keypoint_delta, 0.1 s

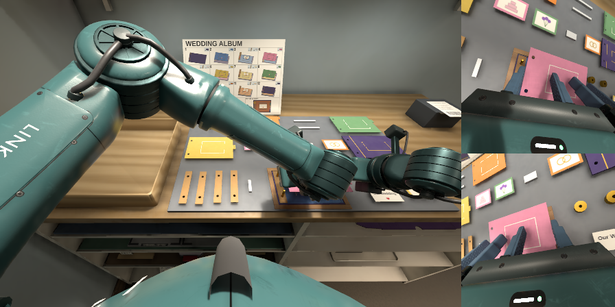R 285 369 314, -14 75 64, 98 18 -1, 51. L 172 368 309, 13 75 65, 98 -18 2, 51. Base. Head 0 44. Camera 438, 0 69 72, 100 0 0

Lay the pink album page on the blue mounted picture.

R482503493497500496488500500 L489502492499500500508500500 B500500500 E499500
